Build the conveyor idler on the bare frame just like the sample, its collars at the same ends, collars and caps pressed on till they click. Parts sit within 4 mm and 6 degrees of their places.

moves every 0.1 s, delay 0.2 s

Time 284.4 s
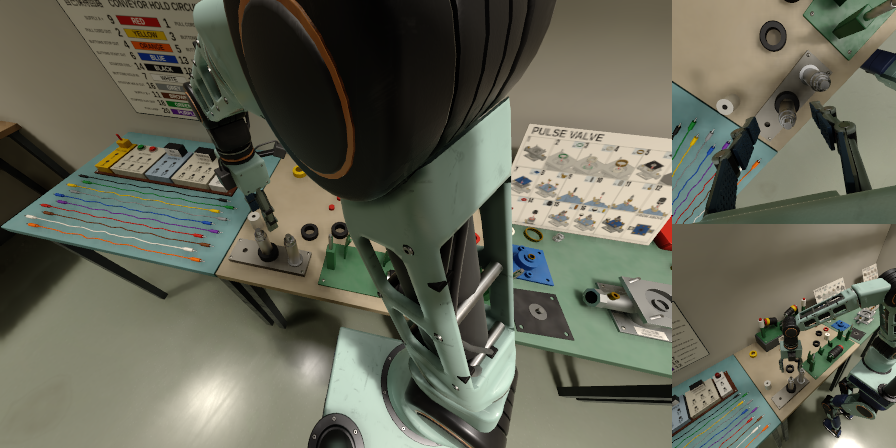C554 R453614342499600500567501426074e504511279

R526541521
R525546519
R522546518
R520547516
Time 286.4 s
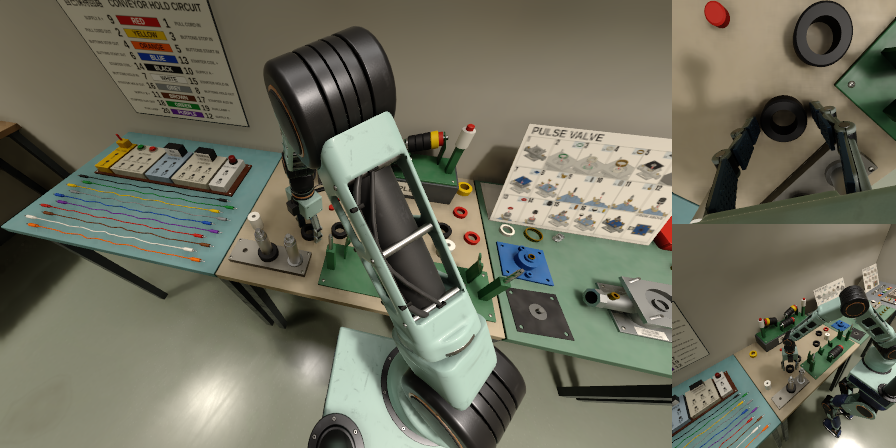C554 R475660361500600500567500426074e498527303

R500500500500500500460
R500500500500500500460
R500500500500500500490
R500500500500500500490
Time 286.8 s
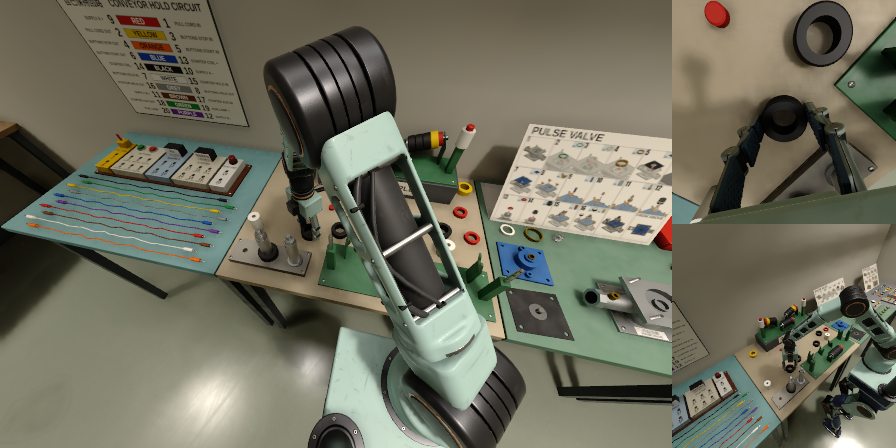C554 R475660361500600500567500426059e498527303

R500498500500500500490
R500488500
R499476499
R496463497
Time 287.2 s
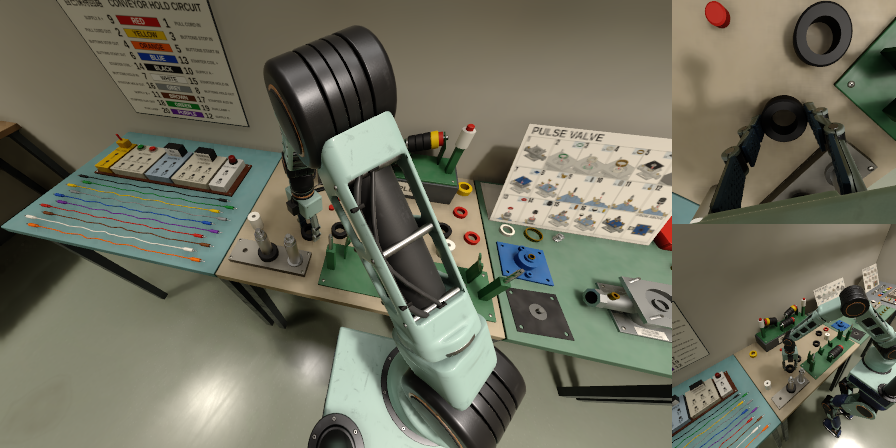C554 R475659361500600500567500426058e498527303

R493455494
R488453491
R483455487
R479460484
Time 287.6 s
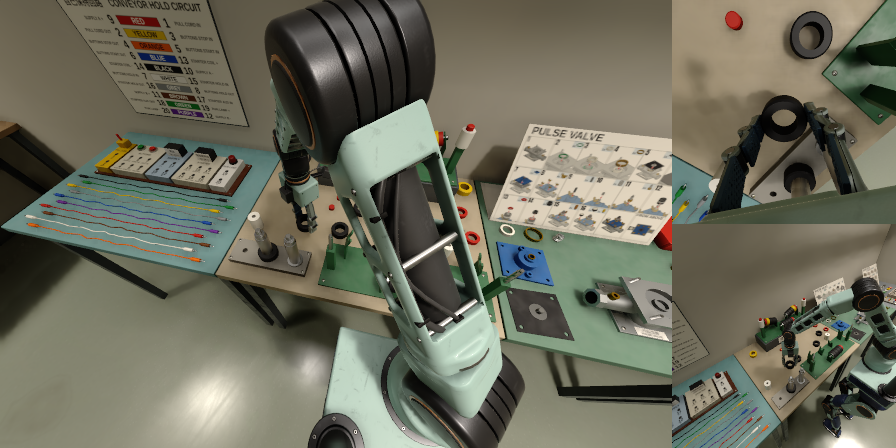C554 R473642359499600501567501426058e501520296

R475463481
R471467478
R470471477
R475479481
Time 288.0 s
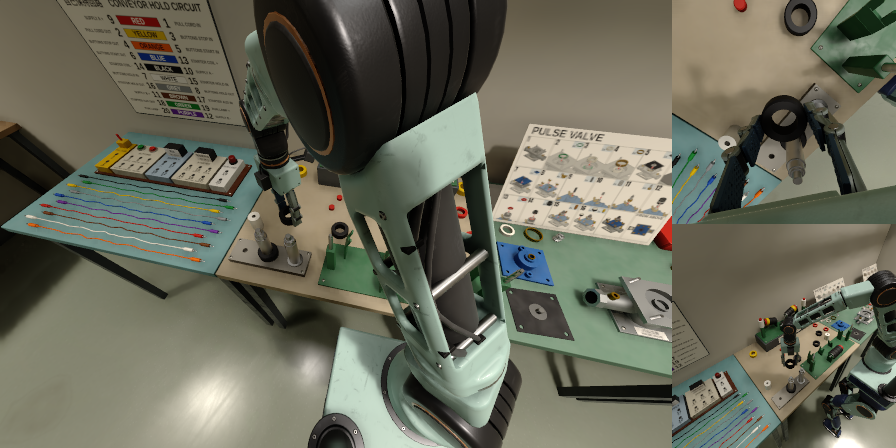C554 R463625351500600501567501426058e504513286

R482487486
R489494493
hold
R500501500
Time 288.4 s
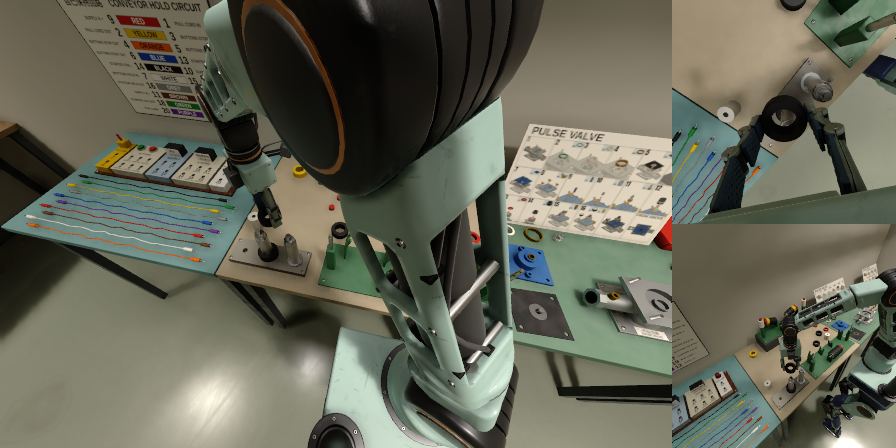C554 R453616343500600500567500426058e503511280

hold
hold
R492502493
R485504487
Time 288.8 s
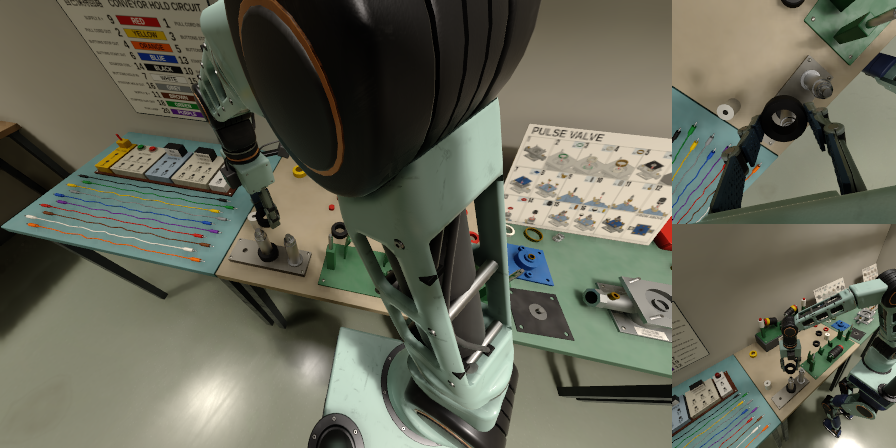C554 R453616343500600500567500426058e503511280

R483510485
R485516487
R491518493
R497517498
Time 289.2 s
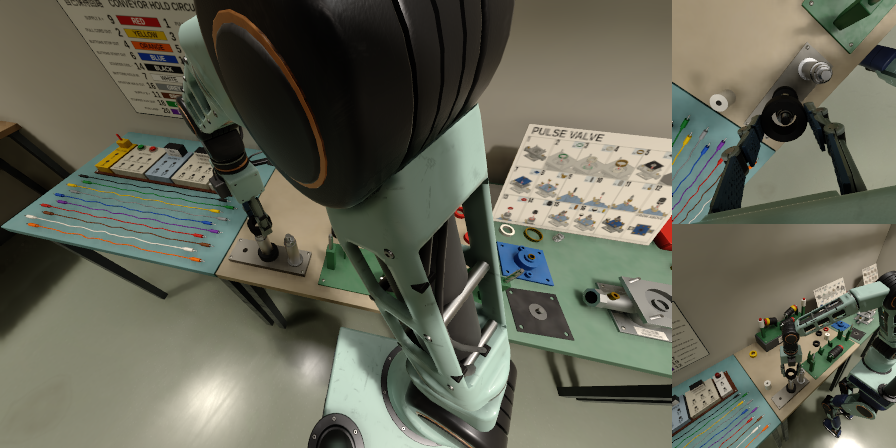C554 R447620338500600500567500426058e501512279

R500515500
R500514500
R500519500
R500525500
